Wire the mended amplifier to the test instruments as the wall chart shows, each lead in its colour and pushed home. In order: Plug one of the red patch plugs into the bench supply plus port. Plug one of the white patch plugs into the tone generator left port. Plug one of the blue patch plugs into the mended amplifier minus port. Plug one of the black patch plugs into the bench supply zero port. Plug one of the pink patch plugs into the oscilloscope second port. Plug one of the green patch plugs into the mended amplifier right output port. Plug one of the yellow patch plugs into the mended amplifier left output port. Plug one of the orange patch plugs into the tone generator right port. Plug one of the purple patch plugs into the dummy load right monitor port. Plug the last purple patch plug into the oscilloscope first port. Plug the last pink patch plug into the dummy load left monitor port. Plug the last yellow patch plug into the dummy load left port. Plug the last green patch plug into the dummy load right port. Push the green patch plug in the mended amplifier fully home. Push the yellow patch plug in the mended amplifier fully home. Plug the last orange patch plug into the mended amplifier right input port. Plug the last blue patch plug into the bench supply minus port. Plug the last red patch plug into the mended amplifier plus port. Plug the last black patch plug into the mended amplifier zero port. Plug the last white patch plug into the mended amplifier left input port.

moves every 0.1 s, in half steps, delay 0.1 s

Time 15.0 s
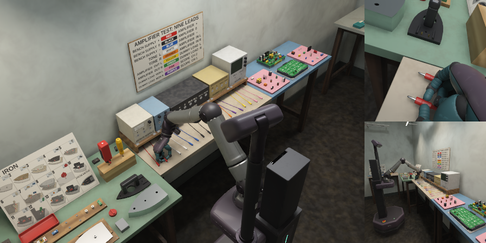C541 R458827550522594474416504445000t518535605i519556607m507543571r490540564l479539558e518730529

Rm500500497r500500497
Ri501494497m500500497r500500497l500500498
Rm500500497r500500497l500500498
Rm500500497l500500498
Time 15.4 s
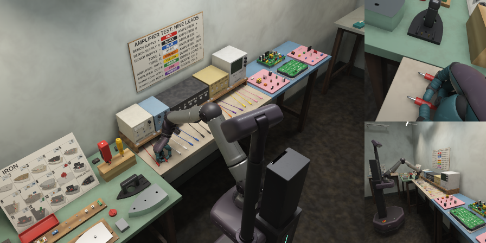C541 R458827550522594474416504445000t518535606i519555608m507544568r491540560l479539555e518730529

R500496498
R495478495m500501498r499501498l500501499
R487454490
R473430479
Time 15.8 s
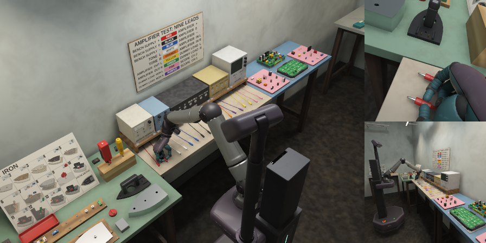C541 R457827550522594474416504445000t518535606i519555608m507544565r490540558l479540552e518729529

R458416471502500502500m500501499r500502499l500501499e493472461
R442404461
R431398452504500501500
R433390448504504499500
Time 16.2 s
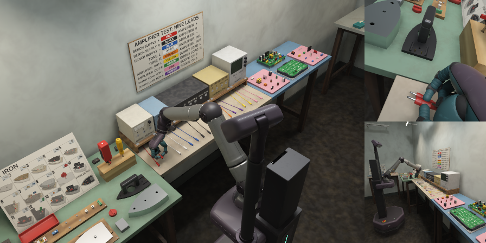C541 R451815547521594474416504445000t518535606i519555608m507545563r490542556l478541551e518725524

R439384447506508499500
R457376449506514499500
R472368453506520501500
R488364457504528501500
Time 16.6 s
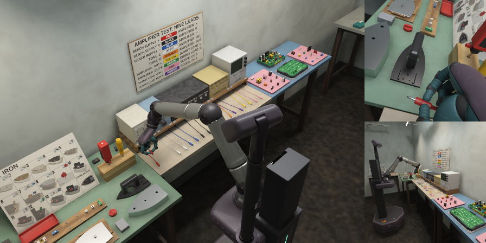C541 R441798539521595476415506448000t518535606i519555608m507545563r490542556l478541551e518720516

R501362462504534501500
R512366466504538501500
R516370470504542499500
R521378473504544499500
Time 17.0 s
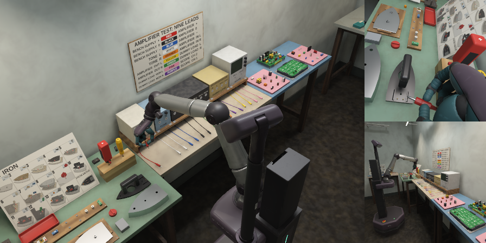C541 R440777533516596476407507463000t518535606i519555608m507545563r490542556l478541551e525711505

R523384475504548499500
R525390479504550499500
R525392479506552499500
R526394481506552499500
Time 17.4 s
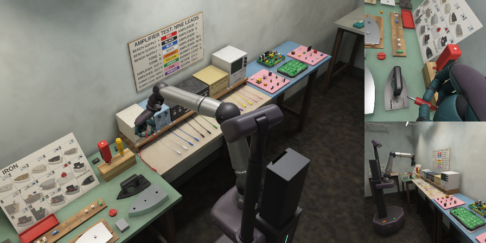C541 R443756528510596475401508491000t518535606i519555608m507545563r490542556l478541551e536703492

R526394481506552501500
R526394481504552501500
R528394480504550501500
R530392480504552499500
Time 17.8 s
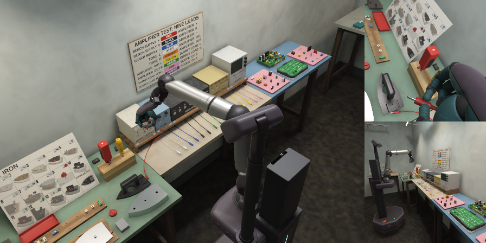C541 R446742526504597476402508516000t518535606i519555608m507545563r490542556l478541551e543701485

R532388480502552500500
R537382477500552502500
R543378474498550502500
R549372473495550505500
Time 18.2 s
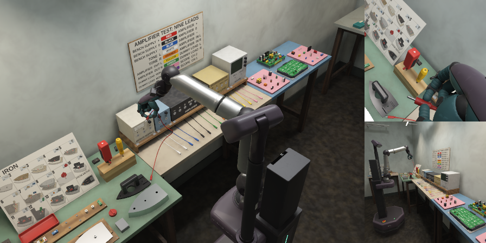C541 R451723522496597477411507546000t518535606i519555608m507545563r490542556l478541551e550699478

R553368471493550505500
R555366471491550505500
R555370471491550505500
R551392477490552503500
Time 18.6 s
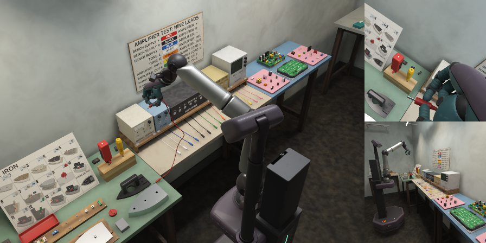C541 R457705518488596476424507565000t518535606i519555608m507545563r490542556l478541551e552699477

R544426484490552503500
R533476494490550501500
R523522503490550499500
R514566512488550498500
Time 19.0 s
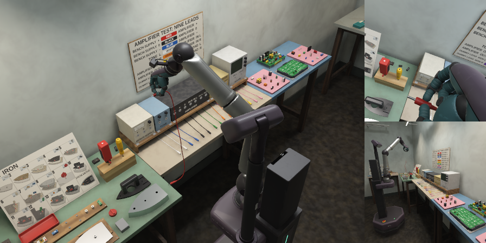C541 R463691515479595476445509583000t518535606i519555608m507545563r490542556l478541551e551699477

R507598519487550496500
R503618524489550495500
R501626526491550495500i501494496r500501500l500501500
R500628530494550497500
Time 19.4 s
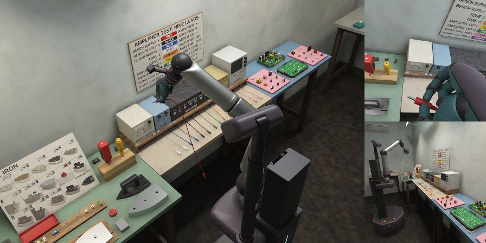C541 R464704518474594476470516594000t518535606i519555608m507545563r490542556l478541551e557699474

R500628534496550497500
R501628538498552498500
R499630540500552498500
R499630542502552500500
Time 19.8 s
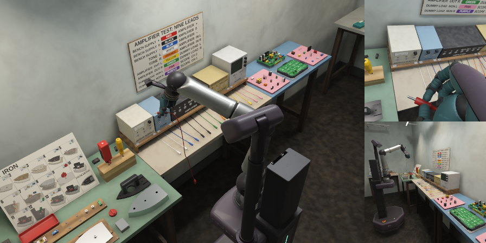C541 R464724523470593480497520598000t518535606i519555608m507545563r490543556l478542551e560699472

R498628545504552499500
R496628547506552499500
R494626549508552499500
R493626551510552501500
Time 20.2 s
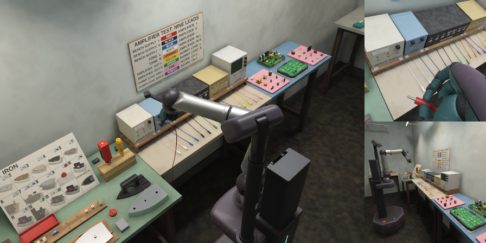C541 R463744530466594491524518595000t518535606i519555608m507545563r490543556l478542551e558699473

R489624554510550501500
R485620556512548500500
R483618559512544500500
R480612561514540500500e406516534
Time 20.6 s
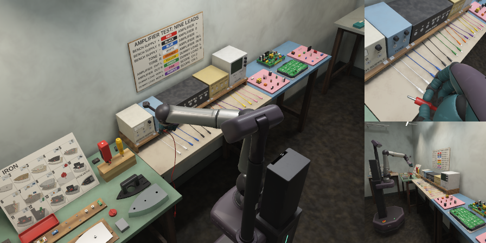C541 R461764539465594505549514586000t518535606i519555608m507545563r490543556l478542551e548699478

R476608562512534502500
R470602562512528502500
R466596563512524502500
R460588564510520503500
